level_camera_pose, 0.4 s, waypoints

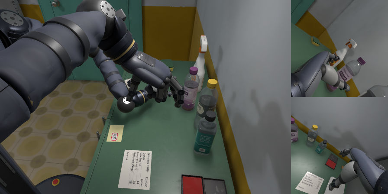R 14 315 366, 0 100 0, 99 0 -11, 96, tips 15 -12 123, 23 106 124, 6 106 125, -10 40 66, -21 39 60. L 113 516 680, 100 2 -7, -7 9 -99, 93, tips 15 8 124, 21 -98 127, 4 -102 125, -13 -102 122, -28 -101 104. Camera 1506, -1 65 76, 100 2 0
R504579341500600500599500489096t500500500i500500500m500500500r500500500l500500500 L528629420600502493493509401093t500500500i500500500m500500500r500500500l500500500

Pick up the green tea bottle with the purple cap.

R503579341i499500500m499500500l501499500 L531633421600500498498505400093i500496499
